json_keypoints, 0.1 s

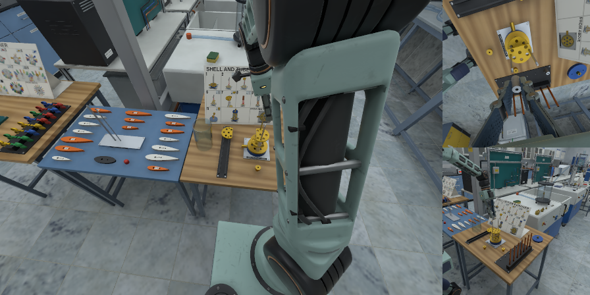R 480 22 271, 1 -34 -94, 100 1 1, 17. Base. Camera -8 144 704, 58 7 -81, 12 -99 0
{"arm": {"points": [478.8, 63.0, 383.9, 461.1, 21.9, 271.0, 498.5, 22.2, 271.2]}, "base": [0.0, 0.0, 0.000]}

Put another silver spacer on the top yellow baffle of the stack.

{"arm": {"points": [475.2, 70.0, 375.4, 461.0, 28.9, 262.7, 489.7, 29.1, 262.7]}}
